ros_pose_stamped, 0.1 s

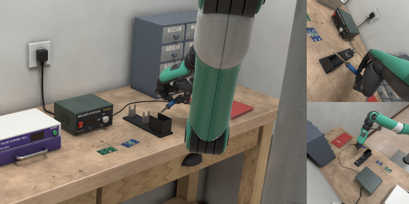R 570 -408 82, 12 -37 -92, 94 34 -2, 2, tips 24 42 133, 27 72 135, 9 56 79. Camera -515 761 685, 67 -65 -36, -68 -73 7
pose: {position: {x: 0.5704, y: -0.4083, z: 0.0825}, orientation: {x: 0.562, y: 0.804, z: -0.120, w: 0.156}}
gripper: {position: 0.0017}
thumb: {thumb_x: 0.0244, thumb_y: 0.0416, thumb_z: 0.1330}
index: {index_x: 0.0270, index_y: 0.0716, index_z: 0.1352}
middle: {middle_x: 0.0085, middle_y: 0.0558, middle_z: 0.0791}

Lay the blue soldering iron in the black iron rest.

pose: {position: {x: 0.5808, y: -0.4015, z: 0.0826}, orientation: {x: 0.495, y: 0.847, z: -0.108, w: 0.161}}
gripper: {position: 0.0000}
thumb: {thumb_x: 0.0249, thumb_y: 0.0478, thumb_z: 0.1307}
index: {index_x: 0.0281, index_y: 0.0651, index_z: 0.1318}
middle: {middle_x: 0.0086, middle_y: 0.0558, middle_z: 0.0790}
